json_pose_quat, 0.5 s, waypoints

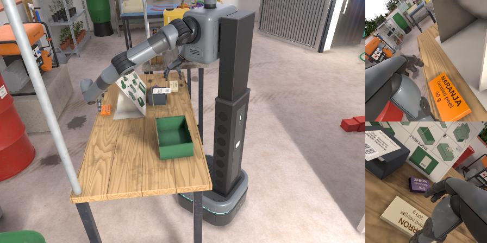R 418 -127 876, 0 1 -100, 76 64 1, 84, tips 16 -4 124, 28 97 125, 6 98 124, -17 97 121. L 581 392 862, 6 -11 -99, -74 67 -12, 96, tips 17 30 113, 31 -122 113, 6 -123 114, -20 -123 111. Base. Camera -698 1210 1655, 51 -66 -55, -80 -60 -3
{"right": {"position": [0.418, -0.127, 0.876], "rotation": [0.000, -0.422, -0.907, -0.003], "gripper": 0.084, "thumb": [0.016, -0.004, 0.124], "index": [0.028, 0.097, 0.125], "middle": [0.006, 0.098, 0.124], "ring": [-0.017, 0.097, 0.121]}, "left": {"position": [0.581, 0.392, 0.862], "rotation": [0.003, -0.404, 0.913, -0.062], "gripper": 0.096, "thumb": [0.017, 0.030, 0.113], "index": [0.031, -0.122, 0.113], "middle": [0.006, -0.123, 0.114], "ring": [-0.020, -0.123, 0.111]}, "base": [0.000, 0.000, 0.000]}

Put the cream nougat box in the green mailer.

{"right": {"position": [0.419, -0.128, 0.817], "rotation": [-0.001, -0.421, -0.907, -0.004], "gripper": 0.085, "index": [0.028, 0.098, 0.125], "ring": [-0.018, 0.097, 0.121]}, "left": {"position": [0.570, 0.364, 0.812], "rotation": [0.003, -0.415, 0.910, -0.009], "thumb": [0.017, 0.030, 0.114], "index": [0.031, -0.121, 0.114], "middle": [0.006, -0.122, 0.115], "ring": [-0.020, -0.122, 0.111]}}
